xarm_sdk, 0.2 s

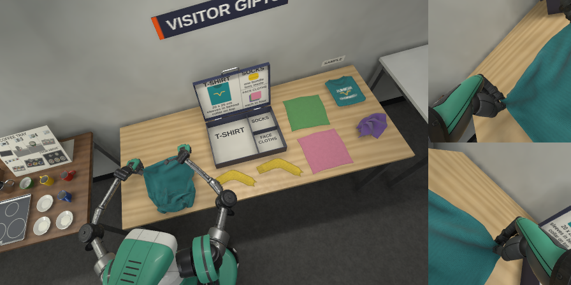R 705 -150 892, 2 1 -100, 99 10 2, 0, tips 15 35 125, 21 50 125, 4 52 126, -12 47 122, -28 49 109. L 693 138 894, 4 -1 -100, -97 24 -4, 0, tips 14 -39 125, 21 -51 126, 4 -44 124, -12 -47 122, -28 -49 109. Base. Camera -22 -414 2270, 48 4 -87, -21 -97 -16
right.set_servo_cartesian([704.9, -150.1, 892.0, 178.6, -0.2, 95.7])
right.set_gripper_position(1)
right.move_thumb(14.6, 35.4, 125.4)
right.move_index(21.0, 49.6, 125.4)
right.move_middle(4.3, 51.6, 126.3)
right.move_ring(-12.4, 47.3, 121.8)
right.move_little(-27.9, 49.0, 109.1)
left.set_servo_cartesian([693.5, 137.6, 894.0, -177.8, -0.1, -104.1])
left.set_gripper_position(0)
left.move_thumb(14.2, -38.6, 124.8)
left.move_index(20.9, -51.0, 125.8)
left.move_middle(4.3, -43.5, 123.9)
left.move_ring(-12.4, -47.3, 121.9)
left.move_little(-27.9, -49.3, 109.4)
base.move(0.0, 0.0, 0.0)

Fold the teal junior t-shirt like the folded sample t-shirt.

right.set_servo_cartesian([689.9, -155.7, 914.6, 177.7, 0.0, 96.1])
right.set_gripper_position(0)
right.move_thumb(19.5, 71.4, 108.6)
right.move_index(18.9, 30.6, 116.7)
right.move_middle(5.0, 41.7, 121.2)
right.move_ring(-12.3, 47.8, 121.7)
right.move_little(-27.9, 48.9, 109.1)
left.set_servo_cartesian([682.0, 141.4, 917.0, -177.1, -0.2, -102.6])
left.move_thumb(19.4, -71.9, 108.3)
left.move_index(19.0, -29.7, 115.7)
left.move_middle(5.0, -37.7, 120.5)
left.move_ring(-12.4, -47.8, 121.9)
left.move_little(-27.8, -49.2, 109.4)
base.move(-0.1, 0.0, 0.0)
